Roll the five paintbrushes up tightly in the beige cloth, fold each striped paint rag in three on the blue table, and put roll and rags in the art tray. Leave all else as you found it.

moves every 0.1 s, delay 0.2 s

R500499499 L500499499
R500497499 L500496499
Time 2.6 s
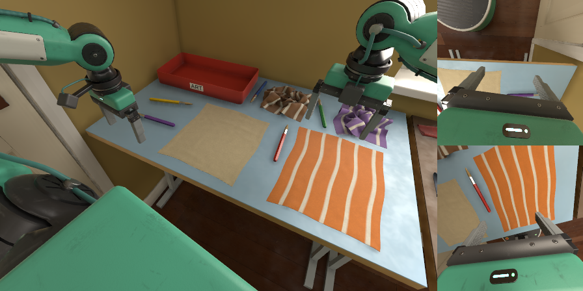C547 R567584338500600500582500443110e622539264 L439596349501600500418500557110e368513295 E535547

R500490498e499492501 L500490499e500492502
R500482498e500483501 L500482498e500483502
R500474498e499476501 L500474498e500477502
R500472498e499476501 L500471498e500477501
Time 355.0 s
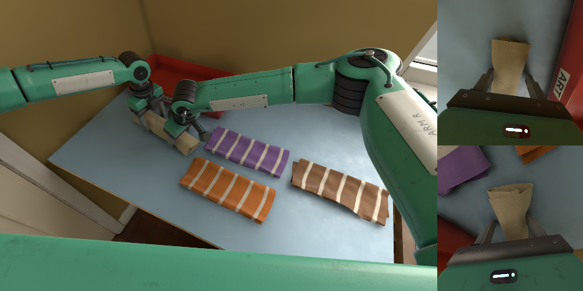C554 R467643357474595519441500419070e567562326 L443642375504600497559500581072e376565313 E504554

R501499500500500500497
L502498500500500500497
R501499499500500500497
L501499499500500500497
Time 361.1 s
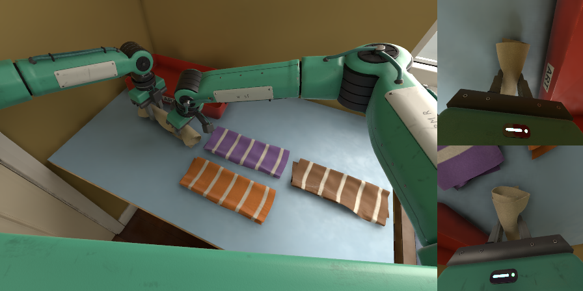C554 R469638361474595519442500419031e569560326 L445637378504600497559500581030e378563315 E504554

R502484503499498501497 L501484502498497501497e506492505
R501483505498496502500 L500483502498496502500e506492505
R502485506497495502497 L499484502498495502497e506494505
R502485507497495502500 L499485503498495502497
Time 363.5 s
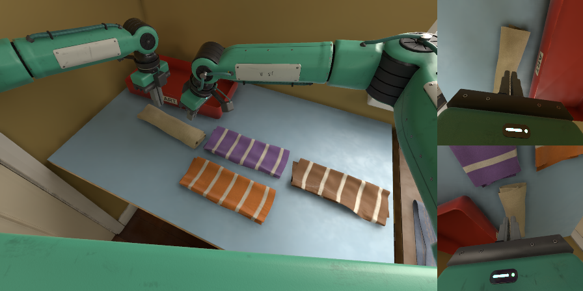C554 R480624361469594511449494414008e581555325 L451623377501600492551506586008e382556318 E504554

R543487482501493499500 L529486487500494500500
R546487480501488497506 L531486486500488501503
R548488479501484496500e541491482 L533487484501484501500e516490508
R549488478501483496503e541491479 L535488483501482501503
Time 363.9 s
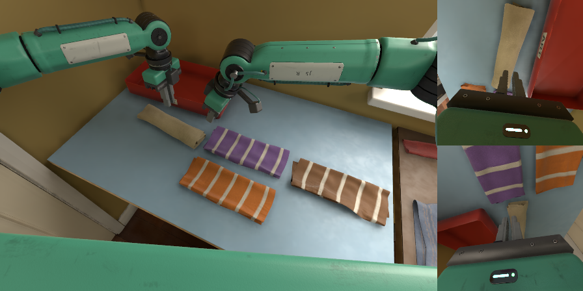C554 R496619355469595510455495411014e597551320 L462618373502600492545506589014e386555320 E504554

R550490477501482496500e542492476 L537489482501482501500
R550492477501482496503 L539491481500483501504
R550493478502482496500 L541491480500483500500
R548495477502483496504 L542494479501483500503
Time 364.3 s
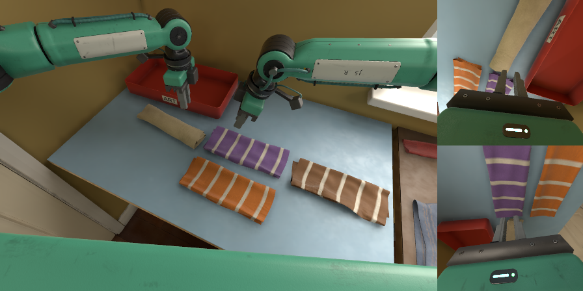C554 R517614346472596506478499402020e615548312 L476613366502600494521506598021e392551324 E504554

R547496477501483496500 L543496479501483501500e531497512
R546498477501483496503 L543498478500483501503e532495511
R545500477501482496500 L543500478500482501500
R545503476502482496503e529502466 L544502477501482500504
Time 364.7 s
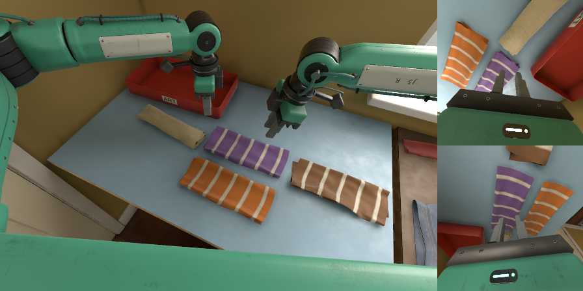C554 R536612337476597502503502400027e631547299 L494611358502600495497505600027e403550329 E504554

R544504477502483496500e527500465 L544502477501483500500
R544505476501483496504 L543505476501483500503
R543507477501483496500 L542507477500483501500
R542508478502483496503 L541508478500483501503
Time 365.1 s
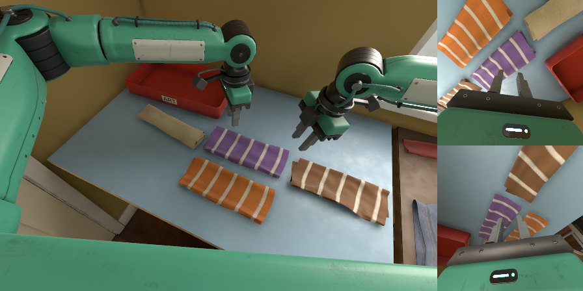C554 R555614327481598499528505404034e644547284 L512612349502600496472504596034e418548333 E504554

R541510478502483496500 L539509478501483500500e540504503
R539511478501483496500 L537510479501483500500e538503501
R537511480501483496500 L536511480501482500500e538504499
R536512481502482496500e513509463 L534513480501482501500
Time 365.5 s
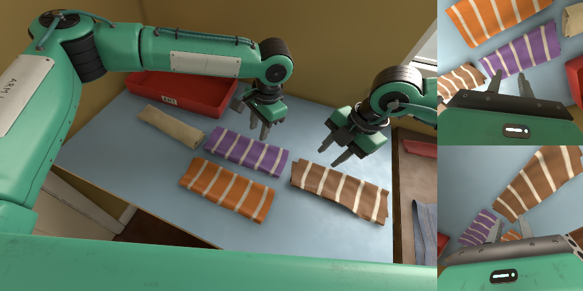C554 R573619318486599498551505414037e653551268 L529617340502600498449503586037e434551335 E504554

R535510482502483496500e510504466 L533510482501483500500
R532510482502483496500e508503468 L531509482501483500500
R529512483502483496500e506505470 L528512483501483500500
R528511485502483496500 L527511485501483500500
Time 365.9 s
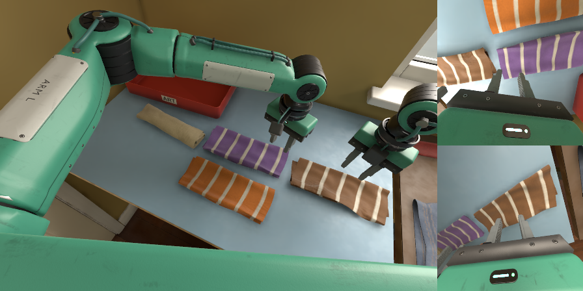C554 R589623310493600498573504432037e660553249 L546622331501600499427501568037e453552334 E504554

R526510486501483496500 L525510486500483500500
R523509487501483496500 L522508487500483501500
R520508489502486497500 L519507488501487501500
R517506490 L516506489501493500500
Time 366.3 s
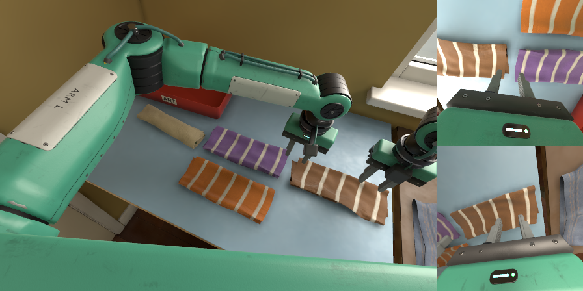C554 R600628305498600499586501449037e661555239 L555626326500600499414500551037e462554332 E504554

R514505492500497499500 L513506491
R510504494 L510504494
R506502496 L506502496
L502500498
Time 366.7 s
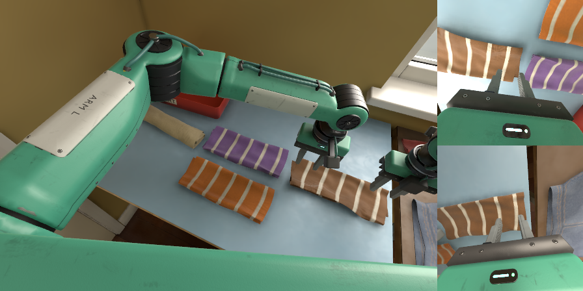C554 R607630301500600500591500459037e662556230 L562629323499600500409499542037e470557330 E504554

hold
R499499499
hold
hold
hold
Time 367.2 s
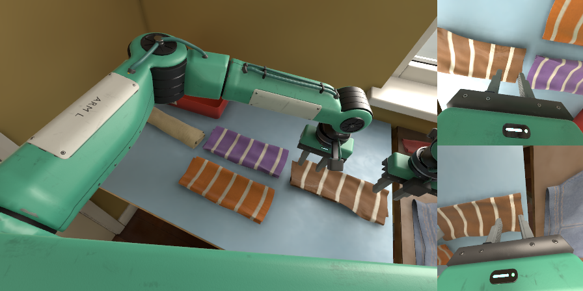C554 R608631301500600500591500458037e662556228 L563630322500600500409500542037e472557329 E504554

R498499499 L498499500
R497499499
L498499499
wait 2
R499505499 L499505499
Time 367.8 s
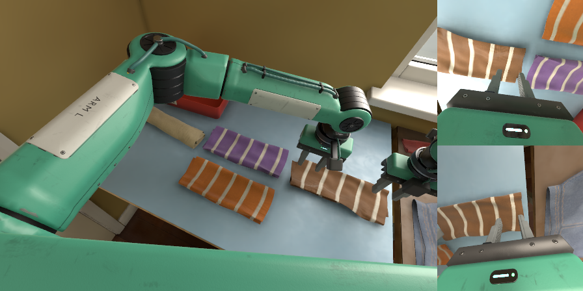C554 R607631300500600500591500458037e662556229 L563630322500600500409500542037e472557329 E504554

R499511499 L499512499
R499516499 L499518499
R499518499 L499519499
R499518499 L499517499
